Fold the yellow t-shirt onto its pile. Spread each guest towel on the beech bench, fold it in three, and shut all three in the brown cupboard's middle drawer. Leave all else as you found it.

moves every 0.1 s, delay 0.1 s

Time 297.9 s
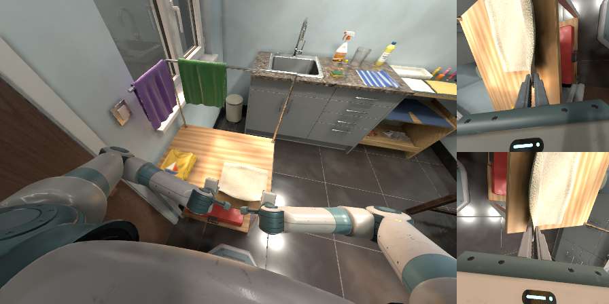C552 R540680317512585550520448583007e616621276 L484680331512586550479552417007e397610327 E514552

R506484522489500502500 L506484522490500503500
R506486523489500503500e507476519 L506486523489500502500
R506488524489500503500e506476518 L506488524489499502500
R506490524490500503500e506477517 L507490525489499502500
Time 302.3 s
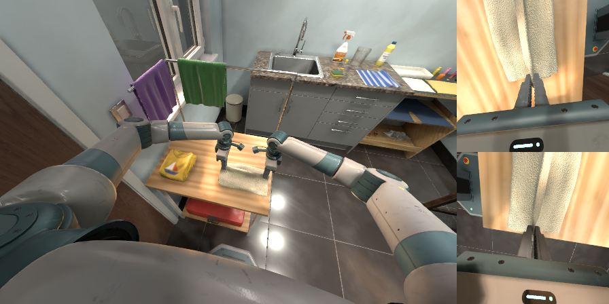C552 R548688352498600491524509597007e608606297 L493688366498600491476491403007e417596343 E514552

R504511515493500502500 L504511515493500502500
R504512514493500502500 L504512514493500502500
R504512514493500502500 L504512514493500502500
R504512513493500502500 L504512513493500502500
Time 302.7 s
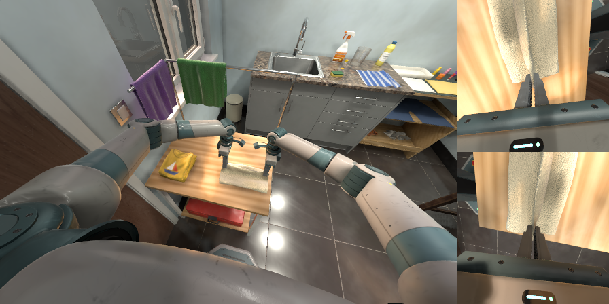C552 R550692357495598481524519595007e599606301 L494692371495598481476481405007e428598344 E514552

R504512513492500502500 L503512514492500502500
R503513513492500501500 L503513513492500502500
R503512512493500501500 L503512511493500502500
R503510510494500501500 L502510509494500502500
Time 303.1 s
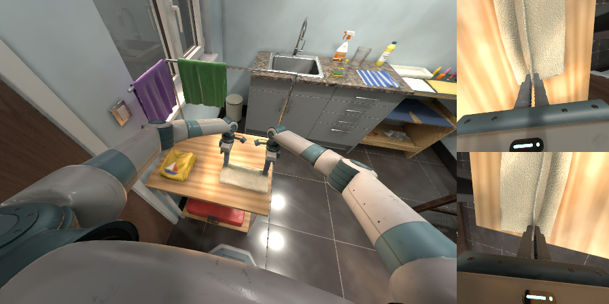C552 R551697362493596472523529593007e587606307 L495696376493596472477472407007e440600343 E514552

R502507507495500501500 L502507506495500502500
R501505504 L501505504
R501502501498500500500 L501503501498500501500
hold
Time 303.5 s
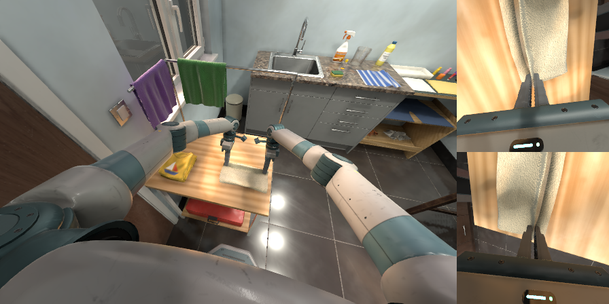C553 R552700365492594467523534591007e578605310 L496699378492594467477466409007e448601342 E514552

hold
hold
hold
hold
hold
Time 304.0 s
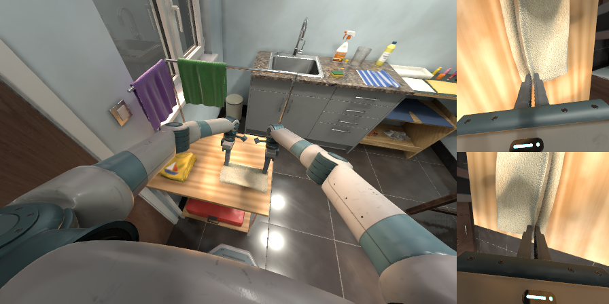C552 R552700365492594466523535591007e577604310 L496700379491594466477465409007e449602342 E514552

hold
R500498497
R500498496
hold
R500498497
hold
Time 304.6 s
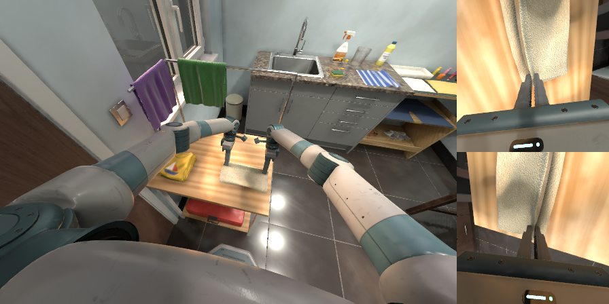C552 R552700365492594466523534591007e578605310 L496700379491594466477465409007e449602342 E514552

hold
R500498499502500500505 L500498500502500499505
R500497501504500499517 L500498501504500499517
R501497503507500498500 L501497504507500498500
R500496505510500498512 L502496505510499498511
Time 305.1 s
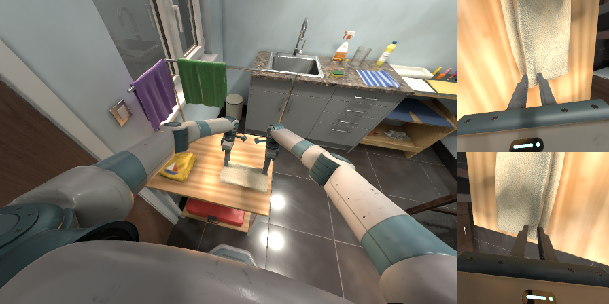C553 R552700365492594468523533592024e579605309 L496700379492594468477467408024e448601342 E514552

R502496508512500498500 L502496508512499497500e477494503
R502496511514500498504 L503496510514500496504
R503496514515500497500 L503496513515500496500
R504496514515500497500e519498495 L504495514514500496500
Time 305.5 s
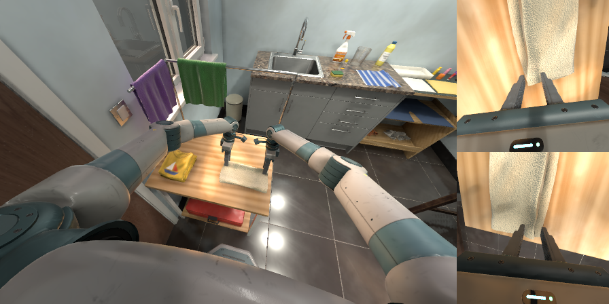C552 R552699368495598481524519595040e589606306 L496699382495598481477481405039e438599344 E514552

R502491510513500497500 L503491510512500496500
R501486505510500498497 L501486505510500497500
R500480498508500498500 L500480498508500498500
R499478493506500499497 L499477494507500498494
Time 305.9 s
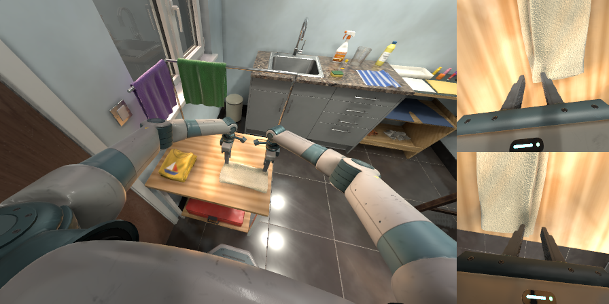C553 R553697371498600494524507597037e595605304 L497697385498600493476493403039e433598344 E514552

R498481490505500499500 L499481490
R497488488503500500496 L497488488503500499493
R497493486 L497494486
R496497483500500500497 L496497484501500500496
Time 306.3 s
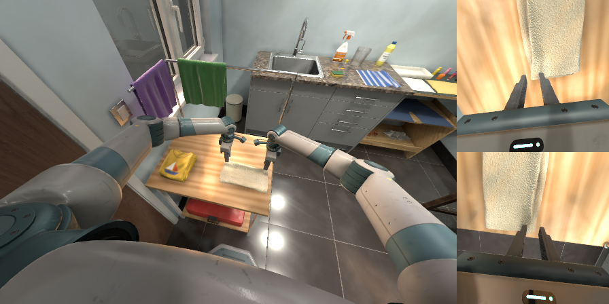C552 R552691369500600500524500597030e602604302 L497691383500600500476500403030e425596345 E514552

R496498481 L496498481500500500500
R495498478500500500497 L495498478500500500497
R494498476 L494498476
R494498474500500500497 L494498474
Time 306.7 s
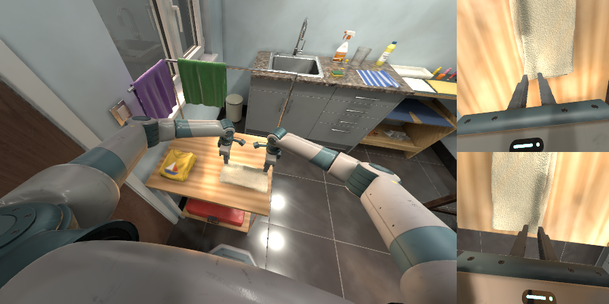C552 R551691364500600500524500597024e604605299 L496691378500600501476501403023e422596344 E514552

R494499474 L494499474e489500498
R494500476 L494499476500500500497
R496500480 L496499480
R497499485 L496499485
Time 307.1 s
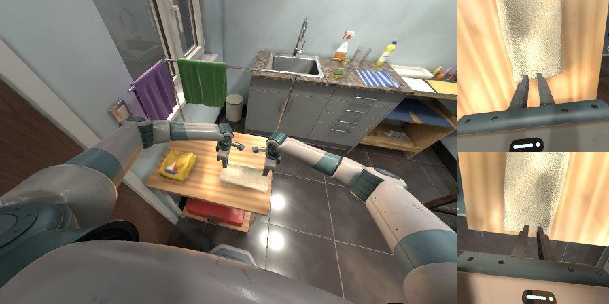C552 R549690356500600501524499597021e609606296 L494690370500600501476501403020e417596343 E514552

R498499490 L498499490499500500500
hold
L500499497
hold
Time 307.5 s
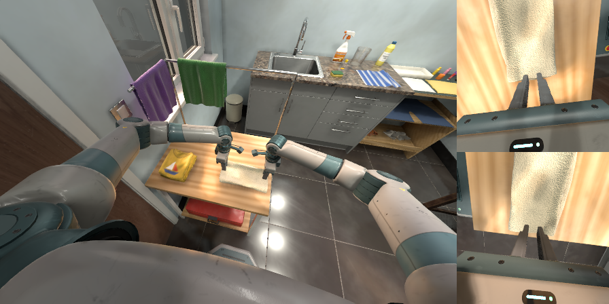C552 R549690353500600500524500597021e609607295 L493690367500600500476500403020e416596342 E514552

hold
hold
hold
R500499500
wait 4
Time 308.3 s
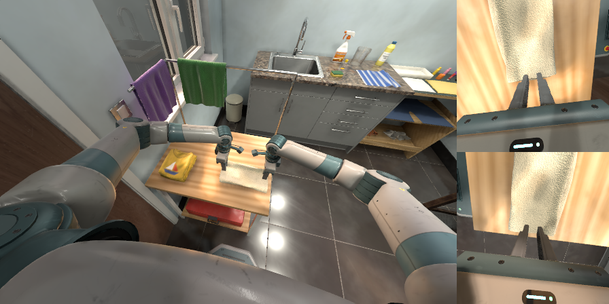C552 R549690353500600500524500597021e609607295 L493690367500600500476500403020e415596342 E514552

R499502498500500500497 L501501497500500500497
R498505497 L502504495
R497509495500500500496 L502509493500500500494
R496512494500500500493 L503513493501500500493
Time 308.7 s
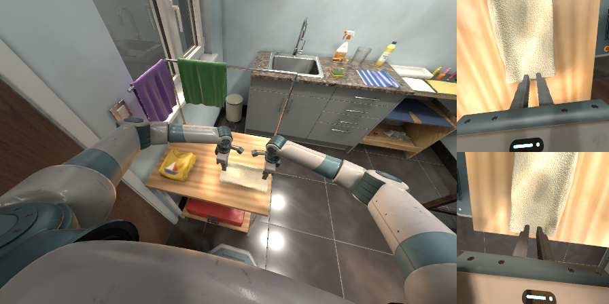C552 R548692353500600500524500597014e609608295 L493692366500600500476500403013e416597342 E514552

R496516495 L502517494
R497519496 L501519496
R499519498 L500519497
R500517498e494504500 L500517498
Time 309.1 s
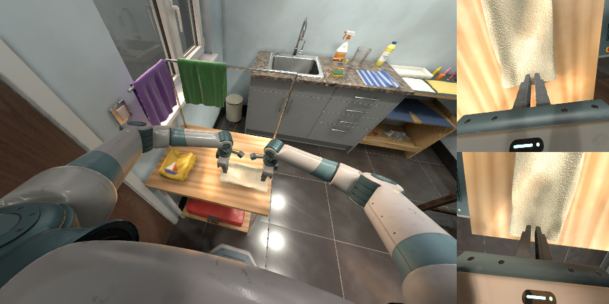C552 R547697352500600500524500597011e607610294 L494697365500600501476501403010e417600341 E514552

R500513499 L500513499
R500510499500500500503 L500510499500500500503
hold
R500503499500500500496
